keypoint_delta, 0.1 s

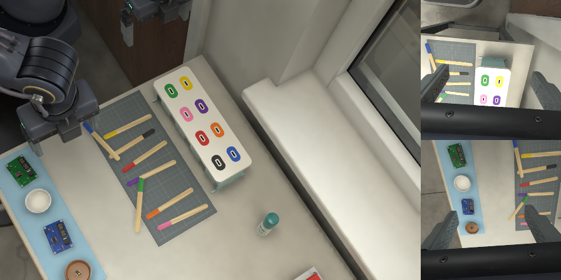R -133 933 371, 0 100 -1, 85 1 52, 89. L 12 959 612, 0 100 0, 84 0 54, 110. Camera 1171, 11 92 37, 99 -12 0

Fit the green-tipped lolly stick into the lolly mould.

R526522509529497508467501455 L488485518500499499500499499
